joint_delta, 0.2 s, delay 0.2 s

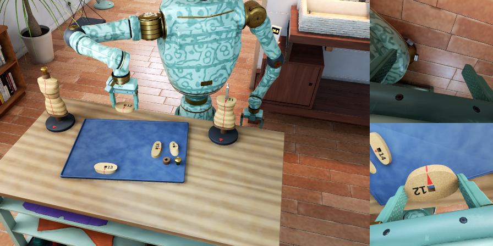R joints 106 93 -97 129 -126 112 25, 326 -409 1016, 0 0 -100, -43 -90 0, 82. L joints 8 38 -103 55 -18 -22 100, 12 358 462, 0 0 -100, 47 88 0, 110. Torso joints 336. Base. Camera 1453 -477 1862, -73 21 -65, 27 96 0

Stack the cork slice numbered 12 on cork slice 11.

R601313501539587545724494 L500498500496498502502500 T501 B500500500
